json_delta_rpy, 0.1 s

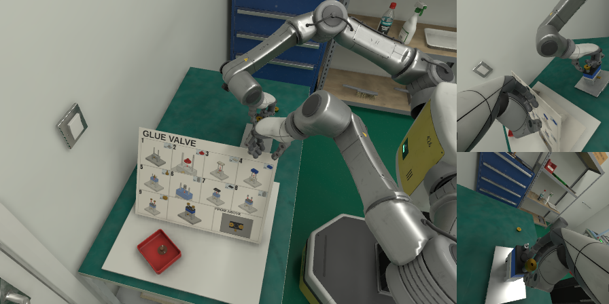R 608 -109 159, 0 1 -100, -51 -86 -1, 33, tips 15 26 134, 26 75 136, 7 75 135, -11 44 71. L 551 172 317, 0 0 -100, -95 30 0, 24, tips 15 -30 134, 25 -71 135, 6 -71 135, -11 -72 131. Base. Camera 537 730 963, 13 -63 -77, -97 -23 2

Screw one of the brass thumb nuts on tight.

{"right": {"position": {"x": 0.2, "y": 0.8, "z": 0.1}, "rotation": {"roll": 0.0, "pitch": -0.1, "yaw": 11.2}}}
